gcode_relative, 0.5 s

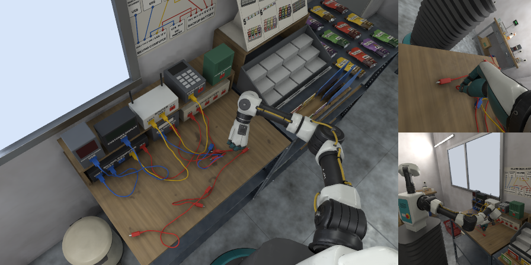R 338 -490 862, 16 9 -98, -26 96 5, 0, tips 15 41 126, 17 51 126, 6 45 63, -10 43 56, -22 41 51. Base. Camera 329 121 1967, 14 -49 -86, -94 -35 5

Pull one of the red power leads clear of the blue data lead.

G91 G1 X0.0 Y0.0 Z0.0 A0.0 B0.0 C0.0 S10.8
M100 (thumb) -2.0 -31.9 5.2
M100 (index) -4.6 31.5 6.9
M100 (middle) 0.0 -1.6 11.0
M100 (ring) 0.7 -1.6 8.1
M100 (little) -0.1 -1.6 7.1
